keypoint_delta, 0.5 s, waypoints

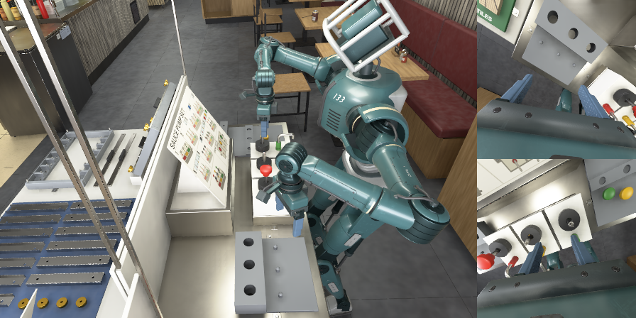R 65 657 1030, 0 100 0, 18 0 98, 55. L 98 662 581, 0 100 0, -34 0 94, 90. Base. Camera 913, -4 61 79, 100 6 0

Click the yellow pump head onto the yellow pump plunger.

R510552657515500500485499502 L500500500500500500500500500
